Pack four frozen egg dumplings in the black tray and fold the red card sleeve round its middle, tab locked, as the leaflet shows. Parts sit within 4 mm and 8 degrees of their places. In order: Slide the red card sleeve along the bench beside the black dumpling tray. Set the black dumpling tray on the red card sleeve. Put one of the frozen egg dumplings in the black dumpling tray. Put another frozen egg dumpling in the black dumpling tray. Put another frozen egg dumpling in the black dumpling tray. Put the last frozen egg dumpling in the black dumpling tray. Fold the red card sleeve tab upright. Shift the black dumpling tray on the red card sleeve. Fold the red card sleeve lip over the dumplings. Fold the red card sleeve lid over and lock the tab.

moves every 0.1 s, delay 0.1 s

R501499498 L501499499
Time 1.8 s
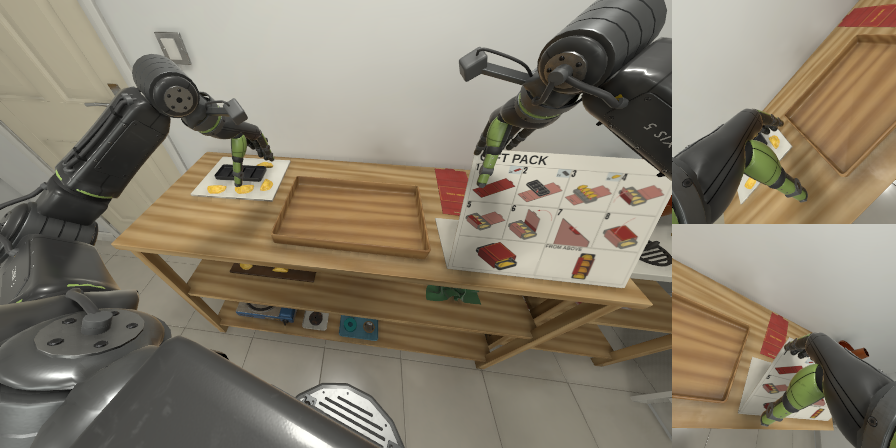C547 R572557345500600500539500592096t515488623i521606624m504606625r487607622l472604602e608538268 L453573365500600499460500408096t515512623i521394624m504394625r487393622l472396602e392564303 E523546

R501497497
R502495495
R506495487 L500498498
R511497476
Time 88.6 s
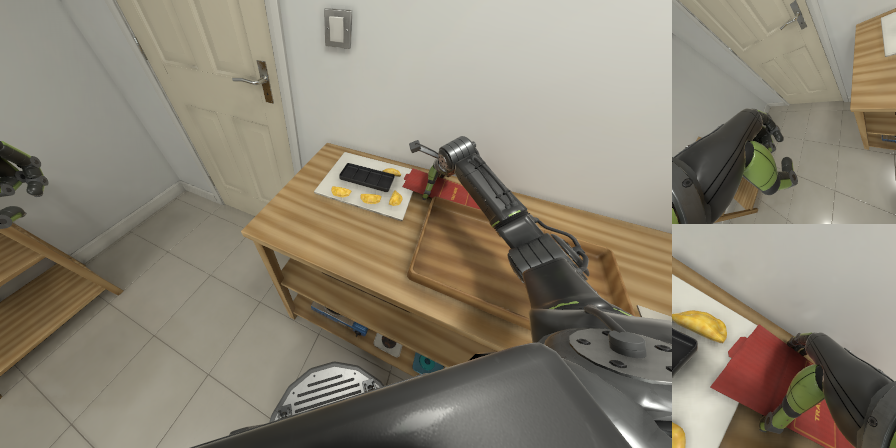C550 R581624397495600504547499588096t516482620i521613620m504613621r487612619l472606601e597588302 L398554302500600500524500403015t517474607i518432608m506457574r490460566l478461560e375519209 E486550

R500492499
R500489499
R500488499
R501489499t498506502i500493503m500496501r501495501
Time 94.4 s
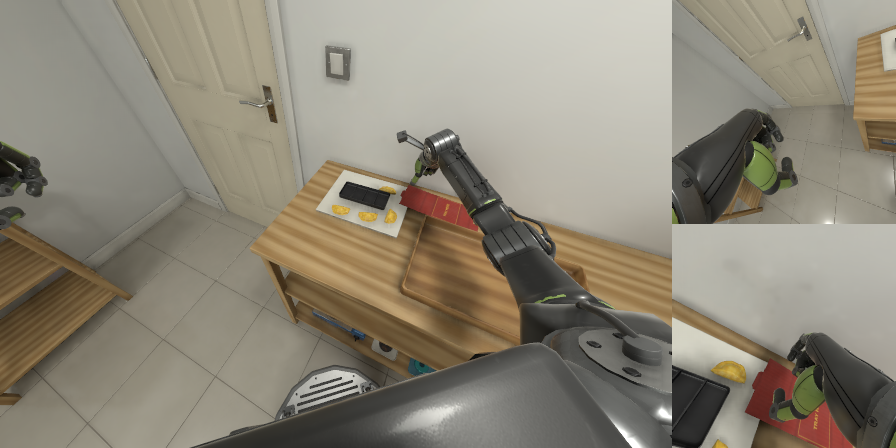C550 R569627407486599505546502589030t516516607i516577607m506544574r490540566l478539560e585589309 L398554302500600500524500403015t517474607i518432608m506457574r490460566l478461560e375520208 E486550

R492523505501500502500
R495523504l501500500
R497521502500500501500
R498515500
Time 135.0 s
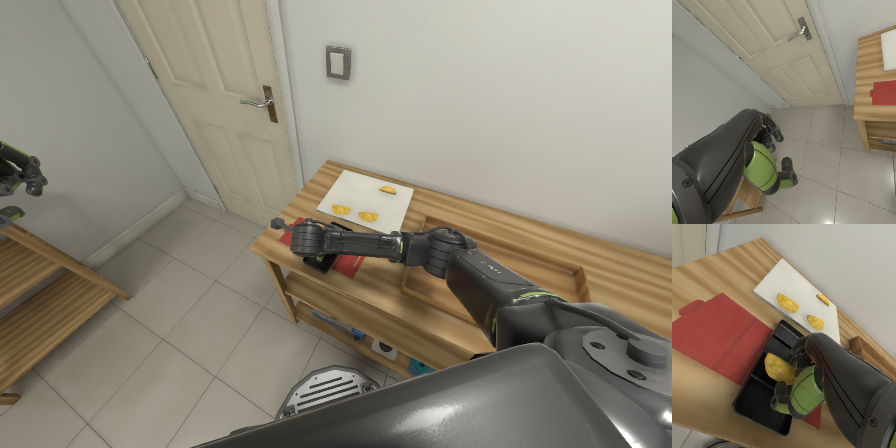C550 R495644343500600500549500587016t517526606i517568607m506545565r490542558l478541552e560597312 L398554302500600500524500403015t517474607i518432608m506457574r490460566l478461560e375519209 E486550

R501505499
R501505499
R501499499
hold
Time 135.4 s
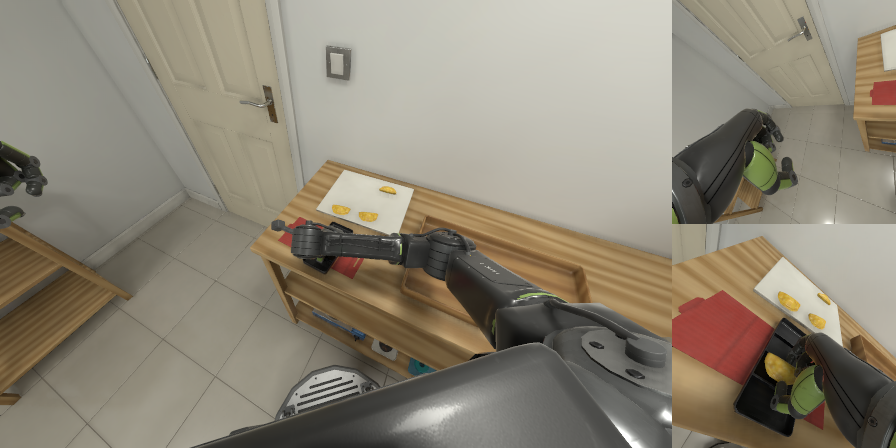C550 R495645344500600500549500587016t517526606i517568607m506545565r490542558l478541552e559598312 L398553302500600500524500403015t517474607i518432608m506457574r490460566l478461560e375519209 E486550

R501499500
hold
hold
hold
Rt500503500i500498500
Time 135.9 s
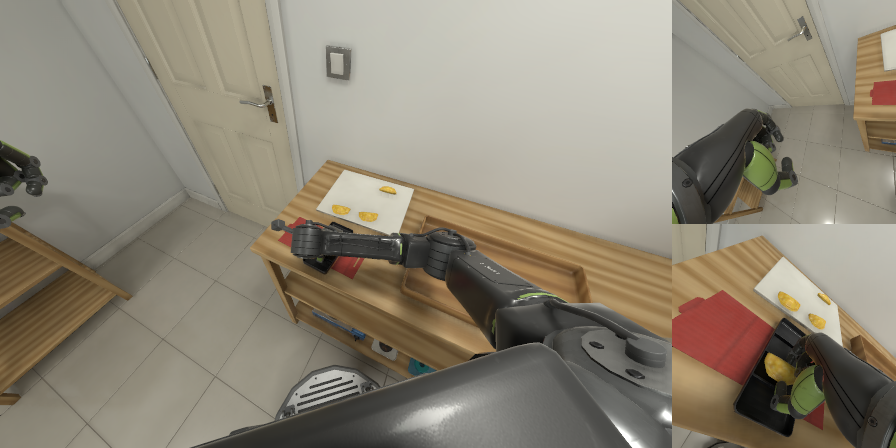C550 R495645343500600500549500587016t517526606i517568607m506545565r490542558l478541552e560598311 L398554302500600500524500403015t517474607i518432608m506457574r490460566l478461560e375519209 E486550

R501498499t500501500i500499500
Rt500499500i500501500
Rt500496500i500503500
Rt500495500i500504499
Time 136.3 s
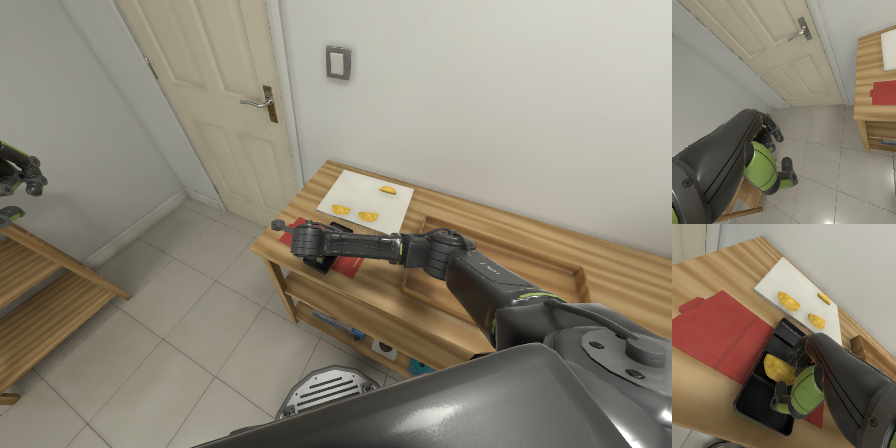C550 R495644343500600500549500587017t517525606i517569607m506545565r490542558l478541552e560598311 L398554302500600500524500403015t517474607i518432608m506457574r490460566l478461560e375519209 E486550

Ri499504500m500499502r500500502l500500502
Rm500499505r500500503
R501498500m500499507r500499504l501498505
R501489500m500500506r500500504
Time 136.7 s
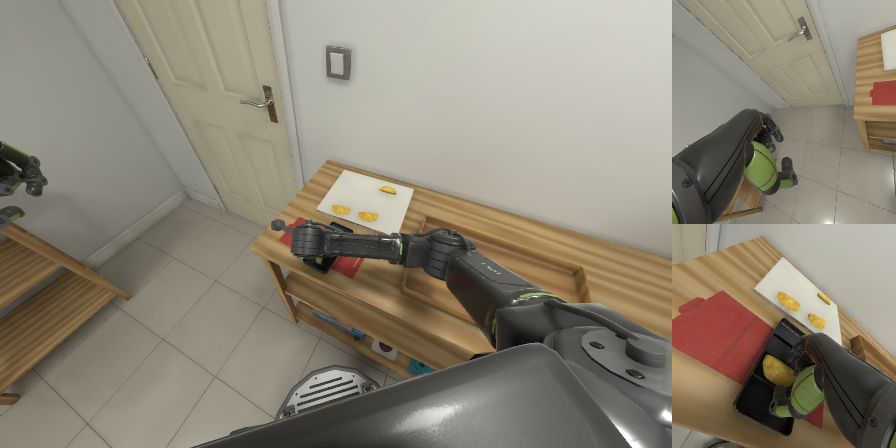C550 R495644343500600500549500587023t517521607i517573607m506544569r490542560l478540554e559597311 L398554302500600500524500403015t517474607i518432608m506457574r490460566l478461560e375519209 E486550

R502479499t499496500i499505500m500500504l500500503
R503475500t499495500m500500503r500500502l500500502
R504477503500499500500t499496500r500500502
R511485509500496500500
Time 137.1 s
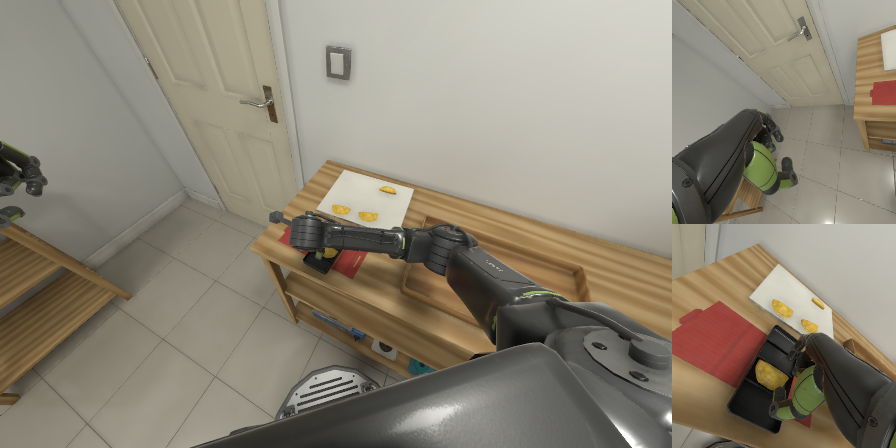C550 R496635344500600500548500588029t516517607i516577607m506544574r490541564l478539558e560595313 L398554302500600500524500403015t517474607i518432608m506457574r490460566l478461560e375519209 E486550

R521493518500494500500l501500501
R532497528500490500500r500499501l501500501e536485503
R540499535500487500500e544481500
R545499539500486500500r500499501e546481496
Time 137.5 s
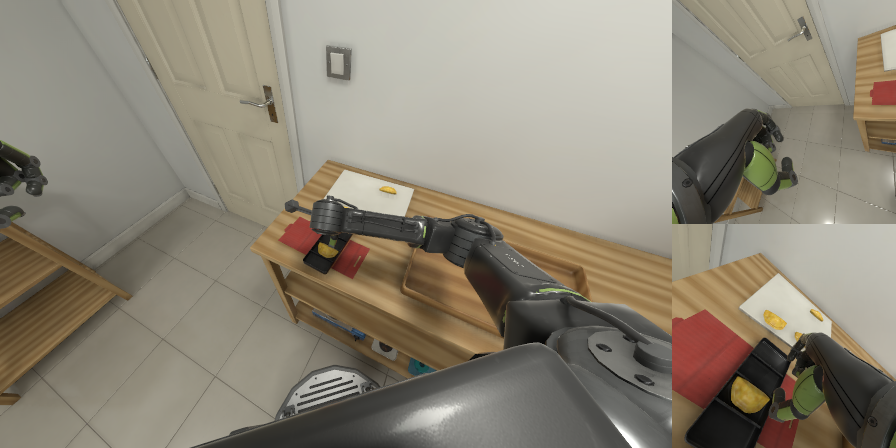C550 R508634355500600499535500594029t516516607i516578607m506544574r490541565l479539559e574589314 L398554302500600500524500403015t517474607i518432608m506457574r490460566l478461560e375519209 E486550

R546498541501486500500e543482493
R543499538501487500500e537484492
R538499534501488501500
R529503525501491501500
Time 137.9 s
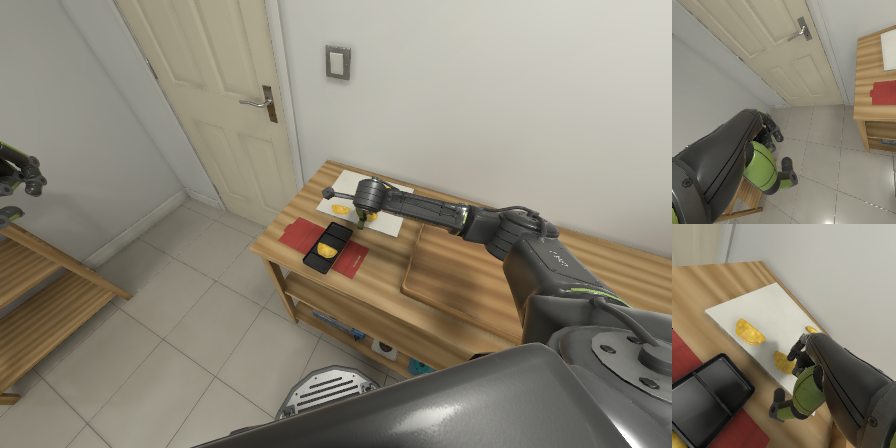C550 R526634372500600500516500599029t516516607i516578607m506544574r490540566l479539559e590582311 L398553302500600500524500403015t517474607i518432608m506457574r490460566l478461560e375520209 E486550

R519508516501495500500
R508510507500498500500
R503508502500499500500
R500505499
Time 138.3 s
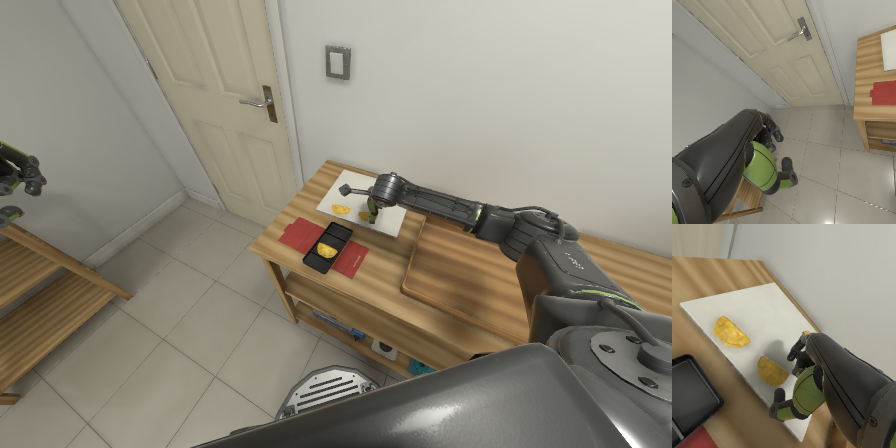C550 R531638377500600500511500599029t516516607i516578607m506544574r490540566l479539559e593581309 L398553302500600500524500403015t517474607i518432608m506457574r490460566l478461560e375519209 E486550

R500501498
hold
hold
hold
R500501500
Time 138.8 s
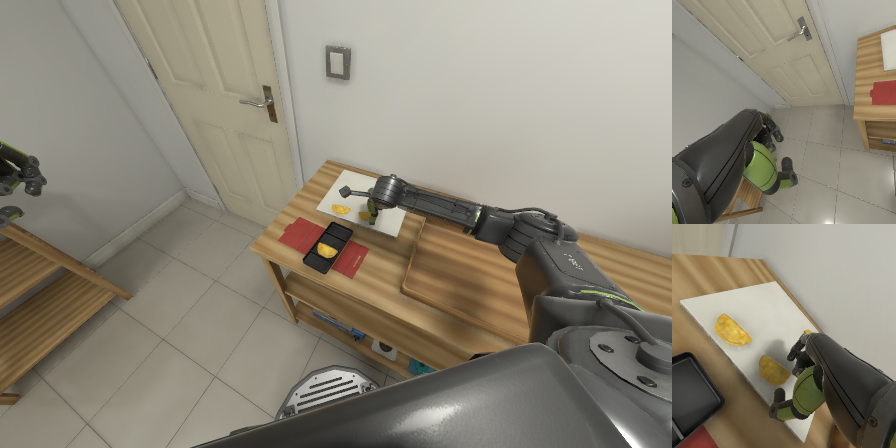C550 R531638376500600500511500599029t516516607i516578607m506544574r490540566l479539559e593582309 L398553302500600500524500403015t517474607i518432608m506457574r490460566l478461560e375519209 E486550

R499503501
R499505502500501500500
R499504502
R500504501
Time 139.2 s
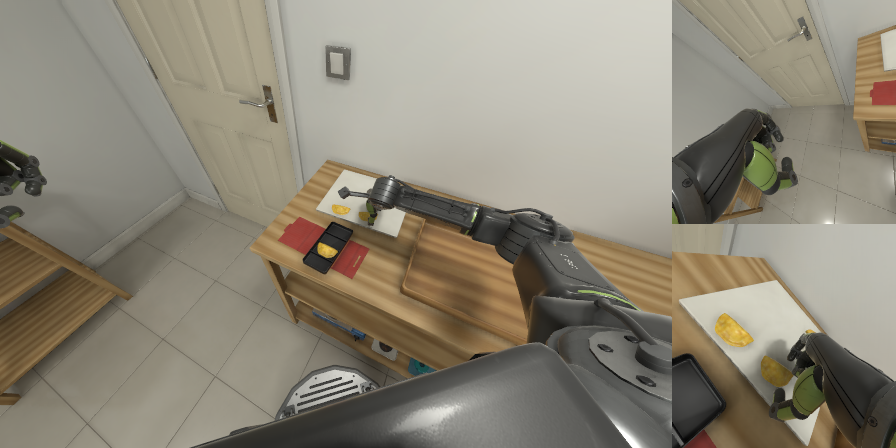C550 R530640377500600500512500599029t516516607i516578607m506544574r490540566l479539559e591583310 L398553302500600500524500403015t517474607i518432608m506457574r490460566l478461560e375519209 E486550

R501504500
R501504499
R501503499
R500504499
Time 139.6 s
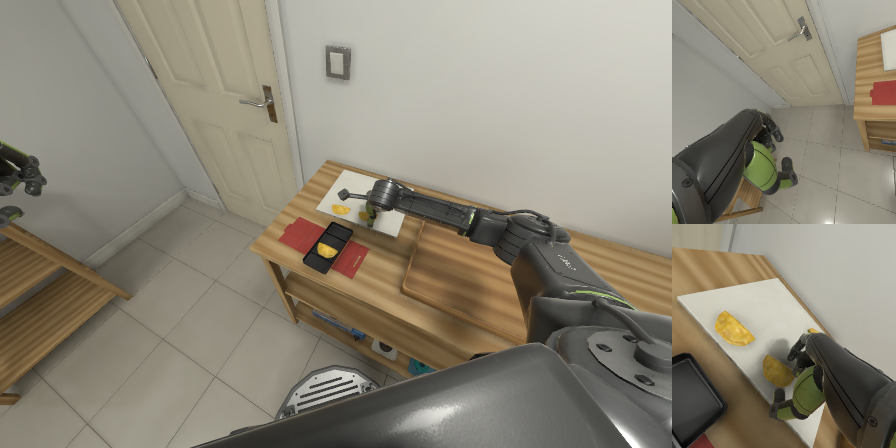C550 R530642377500600500512500599029t516516607i516578607m506544574r490540566l479539559e591584309 L398553302500600500524500403015t517474607i518432608m506457574r490460566l478461560e375519209 E486550

R500504500
R501504500
R501504499
R500504498
